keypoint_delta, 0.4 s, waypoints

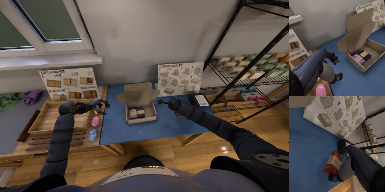R 261 633 356, 30 94 -16, 47 0 88, 76, tips 15 2 125, 23 93 125, 7 93 125, -10 42 56, -22 42 51. L -258 575 327, 42 91 -4, -10 0 -100, 36, tips 15 -21 124, 23 -72 125, 6 -72 125, -10 -40 66, -21 -39 59. Base. Head -5 52. Camera 754, 0 79 61, 100 0 0

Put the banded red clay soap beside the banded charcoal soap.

R349495500552501539468501533t502528499i499485500m500488499r500500500l501499501 L500500500500500495500500504t500500500i500501500m500500500r500500500l500500500 B500500500
